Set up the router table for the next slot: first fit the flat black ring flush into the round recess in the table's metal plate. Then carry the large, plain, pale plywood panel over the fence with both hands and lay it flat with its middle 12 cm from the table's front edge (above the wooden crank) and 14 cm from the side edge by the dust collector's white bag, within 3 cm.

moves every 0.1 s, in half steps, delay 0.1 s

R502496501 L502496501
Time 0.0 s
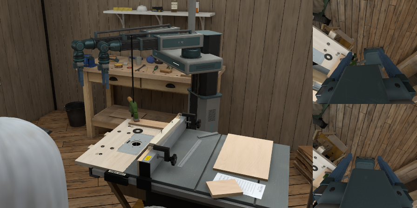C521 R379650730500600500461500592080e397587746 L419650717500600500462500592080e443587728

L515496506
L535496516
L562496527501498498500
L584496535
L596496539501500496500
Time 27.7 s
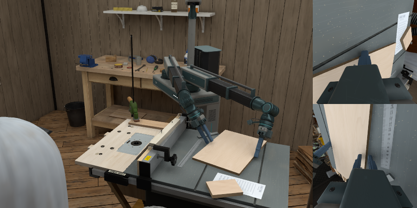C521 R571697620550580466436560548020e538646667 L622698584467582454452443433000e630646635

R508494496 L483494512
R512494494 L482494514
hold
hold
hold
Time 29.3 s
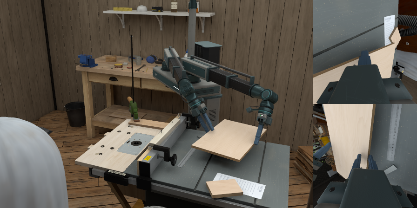C521 R571679620549580466435560548023e538628666 L620680585468581451453442434000e628628638

R518436493e509456494 L486442509e500456497
R518434493e509456494 L486440509e500456497
R516438495e511456496 L484444511e498456496
R516448495e514456491 L483454510e493456492
R515464494e514472491 L483468510e496472492
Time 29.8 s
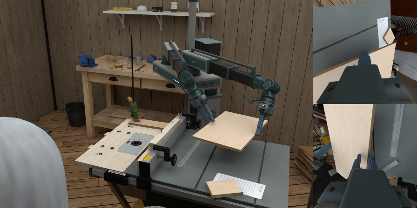C521 R571666620549581467435559548022e539613666 L621667585469582452452443433000e628613637

hold
hold
hold
hold
R505486504496506495500 L469492512502508504500
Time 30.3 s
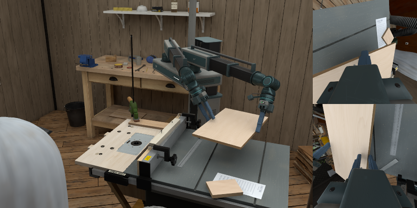C521 R571664620548582468434558548023e539612665 L620665585469583453452444433000e628612637

R492486514496512495500 L448492513502514504500
R475486526496518495500 L419492514502522504500
R462488534495524496500 L400492517502526504500
R452488537495528496500 L384492518502530504500
R451486535496528495500 L380492520502532504500
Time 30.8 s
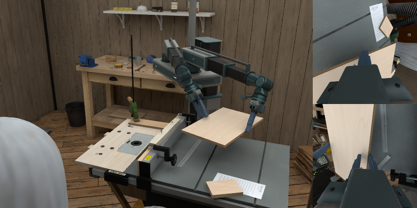C521 R560664628541582460443558559023e533612679 L603665585462583458441444442000e616612635

R450486533495528494500 L377492520504532505500
R450486530494528495507 L379492521504532505500
R451488525495526496500 L379492521502532504500
R449488521495526496500 L380492523503530502500
R450486517494526495500 L382494524505528504500
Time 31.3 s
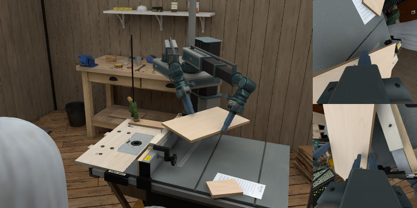C521 R544664639530582451460557571023e525612695 L574665587453583469428444458000e597612631

R449486514492526497500 L382492524505528504500
R449486511492524497500 L384492525504528505500
R448488509492524497500 L384492525505528504500
R446486505494524498500 L384492525505528504500
R444486501494524498500 L384492525503528502500
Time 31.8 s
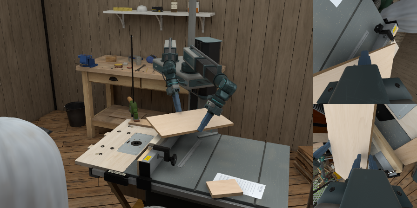C521 R528664646518582445476558578023e517612705 L546665588447583481421444475000e575612626

R446486499492522497500 L386492525503528502500
R442486497491522498500 L388494526506526502500
R442486494491522498500 L388492526506526502500
R442486491493522500500 L390492527505526504500
R440486487493522500500 L390492527505526504500
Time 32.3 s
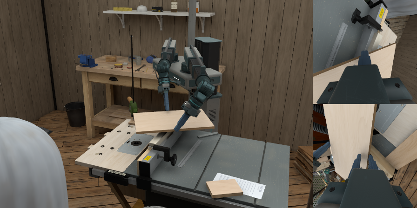C521 R513664649508582443491558581023e511612710 L520665589445583491418444490000e557612621

R438486486491522498500 L391492525504524501500
R438484483491520498500 L392492524504524501500
R436484482492520501500 L391492525506524502500
R436486479492520501500 L392492524506524502500
R434486478492520501500 L395492523506524502500
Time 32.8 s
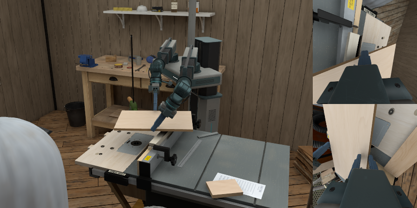C521 R497664650497582443507557582023e503612711 L492665589444583501418444506000e534612615

R431486475492518501500 L398492523504524501500
R429484474492518501500 L396492522504522501500
R429484471492518501500 L399492521506522499500
R427484470492518501500 L397492520507522500500
R427484467492518501500 L400492520506522499500
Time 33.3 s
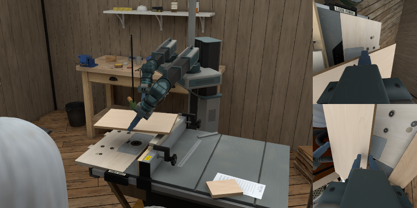C521 R477664647487582444522557579023e491612707 L461665589445583512420444521000e503612606

R425484466490516503500 L403492519506520499500
R434484468492514504500 L416492519506518499500
R443484469492512504500 L433490519506516499500
R459484472492508504500 L457490520506512499500
R471484476 L474490521506508499500
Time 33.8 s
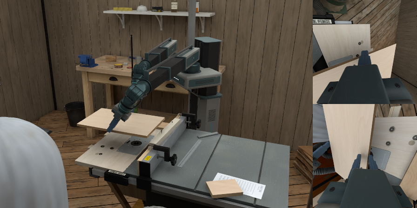C521 R463664644480582446531557576024e483612702 L441665587447583518423444530000e485612601

R483484480490502503500 L490492523
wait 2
L506490525
hold
R492492481e496506489 L506498525e500506503
R492504481e496520489 L505512524e500520503
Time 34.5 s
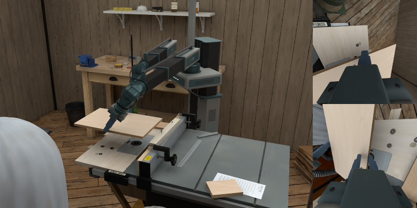C521 R462664643479582446532558575023e481612701 L438665587446582519424443531000e481612600

R492520481e496534489 L505528524e499534502
R492532484e494542488 L506540525e496542505
R492542484e493546482 L506550525e494546505
R493544482e493546482 L506550525e492546507
R493540482e495544484 L505548524e495544504
